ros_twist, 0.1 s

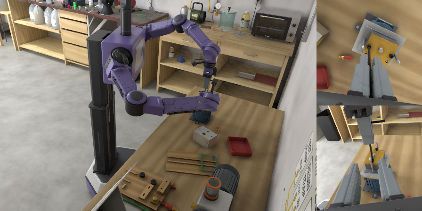R 541 -179 267, -4 95 -31, 100 4 0, 29. L 536 -40 243, 0 0 -100, 8 100 0, 8. Base. Camera 451 -1417 934, -11 84 -53, 98 17 6

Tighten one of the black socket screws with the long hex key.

right_twist: {linear: {x: 0.000, y: 0.000, z: 0.000}, angular: {x: 0.00, y: 0.00, z: 0.00}}
right_gripper: {position: 0.030}
left_twist: {linear: {x: -0.003, y: -0.003, z: 0.045}, angular: {x: 0.00, y: 0.00, z: 1.76}}
left_gripper: {position: 0.000}
cmd_vel: {linear: {x: 0.000, y: 0.000}, angular: {z: 0.00}}
